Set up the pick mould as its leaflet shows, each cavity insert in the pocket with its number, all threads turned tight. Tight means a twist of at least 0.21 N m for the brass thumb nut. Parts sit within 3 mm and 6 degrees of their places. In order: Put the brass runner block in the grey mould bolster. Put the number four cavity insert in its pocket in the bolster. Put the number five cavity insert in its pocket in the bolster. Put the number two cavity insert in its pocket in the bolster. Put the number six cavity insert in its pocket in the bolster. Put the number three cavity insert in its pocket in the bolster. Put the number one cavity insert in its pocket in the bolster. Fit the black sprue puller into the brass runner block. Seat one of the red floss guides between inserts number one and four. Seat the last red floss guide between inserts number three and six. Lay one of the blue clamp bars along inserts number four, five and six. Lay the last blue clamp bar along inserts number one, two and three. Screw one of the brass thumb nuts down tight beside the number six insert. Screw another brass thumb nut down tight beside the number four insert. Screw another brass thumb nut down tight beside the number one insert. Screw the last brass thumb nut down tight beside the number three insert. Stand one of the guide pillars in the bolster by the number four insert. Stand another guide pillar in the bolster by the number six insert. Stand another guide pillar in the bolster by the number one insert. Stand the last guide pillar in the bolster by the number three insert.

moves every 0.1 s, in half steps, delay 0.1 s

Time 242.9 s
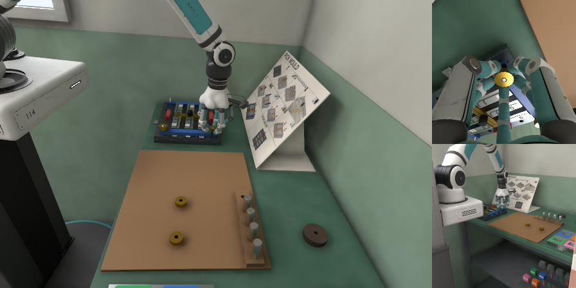C535 R506612441499600500400499494028t500479647i520493647m513518647r487518647l479493647e437477416

R499498498500580500500t500508495i489504493m491489492r507489493l512503493
R499496498499596498500t500507496i490504494m492491493r506491494l511503494
R499496498499604498500t500508496i489504494m491490493r507490494l512503494
R499496498500604500500t500511494i485506491m488486490r509486491l517504491
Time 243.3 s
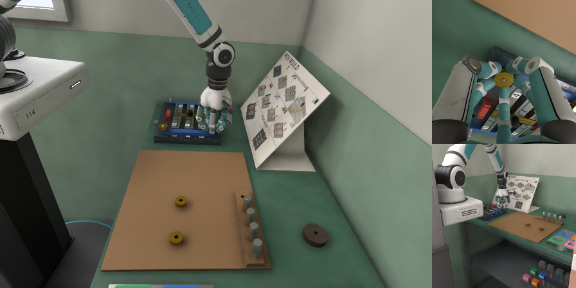C535 R506612441499600500415500553025t500480646i519494646m513516646r488517646l480494646e437478416

R499496498500604500500t500514492i481507488m486483487r511483488l520505488
R499494498500606500500
R499494498499606498500r512483488l520505488
R499494498499604498500i480508488m485482487r512482488l521505488
